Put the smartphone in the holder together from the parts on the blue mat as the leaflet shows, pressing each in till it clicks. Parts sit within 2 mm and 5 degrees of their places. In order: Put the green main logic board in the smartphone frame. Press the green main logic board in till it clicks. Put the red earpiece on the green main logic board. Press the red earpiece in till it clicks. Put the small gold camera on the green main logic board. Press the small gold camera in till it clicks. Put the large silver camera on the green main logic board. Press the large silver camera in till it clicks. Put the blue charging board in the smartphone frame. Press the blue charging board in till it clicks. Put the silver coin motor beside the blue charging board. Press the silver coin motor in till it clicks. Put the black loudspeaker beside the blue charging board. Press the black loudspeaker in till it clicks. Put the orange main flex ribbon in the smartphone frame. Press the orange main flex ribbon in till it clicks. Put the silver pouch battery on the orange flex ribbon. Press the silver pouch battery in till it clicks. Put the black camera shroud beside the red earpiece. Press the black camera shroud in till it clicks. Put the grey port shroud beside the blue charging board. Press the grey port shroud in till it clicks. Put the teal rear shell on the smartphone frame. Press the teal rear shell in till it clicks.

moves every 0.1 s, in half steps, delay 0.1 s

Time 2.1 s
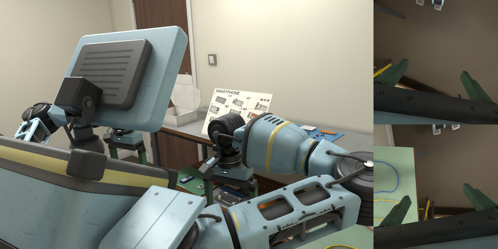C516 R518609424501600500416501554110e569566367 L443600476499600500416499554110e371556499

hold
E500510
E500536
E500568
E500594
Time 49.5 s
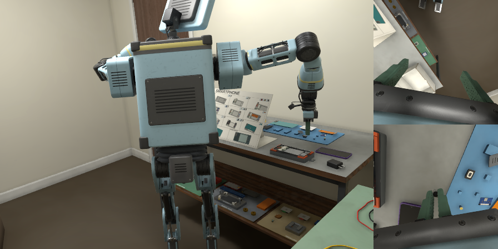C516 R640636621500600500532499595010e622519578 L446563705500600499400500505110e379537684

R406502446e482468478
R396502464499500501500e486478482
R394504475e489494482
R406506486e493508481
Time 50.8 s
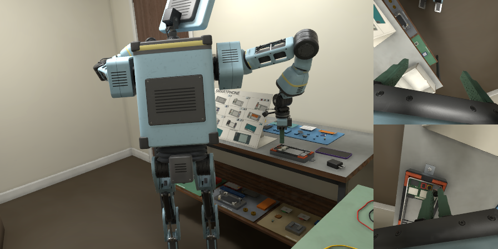C516 R607638610500600500530500595010e619519571 L446563705500600499400500505110e379537684

R499518501
R500516500500498500500
R500510500
R500506500
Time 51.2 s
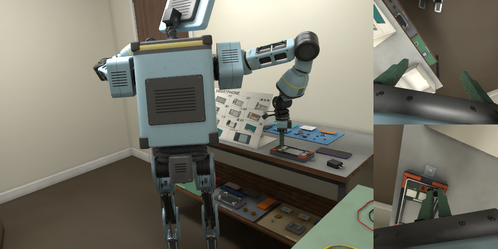C516 R607642610500600500527500596010e620521573 L446563705500600499400500505110e379537684

hold
R500502500
hold
hold
R500500500500500500506
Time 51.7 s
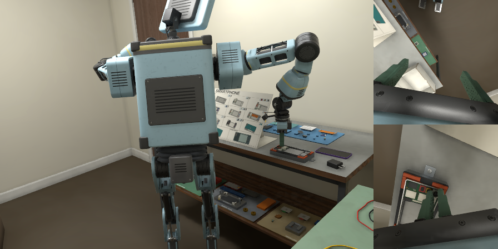C516 R606642610500600500527500596010e621521573 L446563705500600499400500505110e379537684

hold
hold
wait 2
R500496500
R500494500
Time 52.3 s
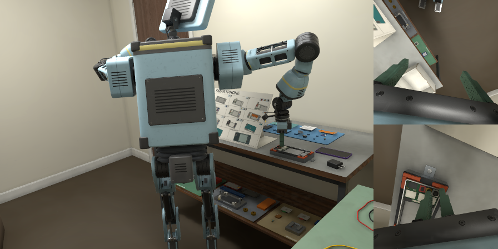C516 R606642610500600500527500596016e621521573 L446563705500600499400500505110e379537684

R501496499
hold
hold
R500500500500500500484
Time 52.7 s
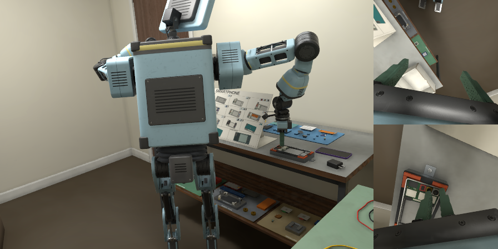C516 R607642610500600500527500596016e620521573 L446563705500600499400500505110e379537684

hold
hold
hold
hold
R500504500
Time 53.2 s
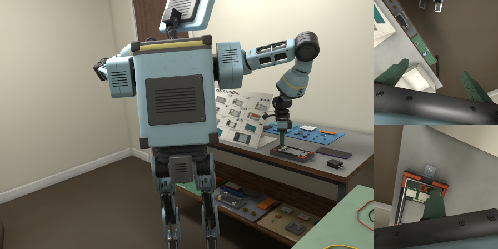C516 R607642610500600500527500596000e620521573 L446563705500600499400500505110e379537684

R500510500
R500512500
R500510500
R500510500
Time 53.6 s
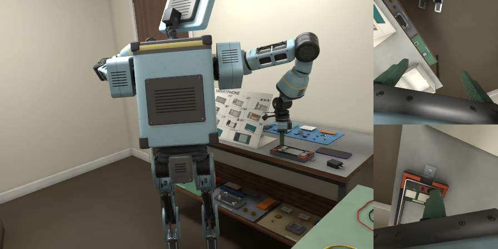C516 R607642610500600500527500596000e621522573 L446563705500600499400500505110e379537684

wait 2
R500498500
R506484500500500500533
R528468501500504500500
R555464498500512500500
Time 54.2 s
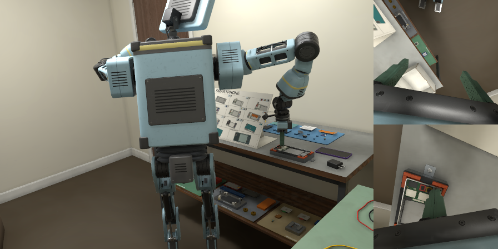C516 R608640610500600500527500596013e619518573 L446563705499600499400500505110e379537684

R584476499500532500500e492468500
R602490503500556500500e497490503
R606498517501572501500e506510508
R598500531501580501500e513524512
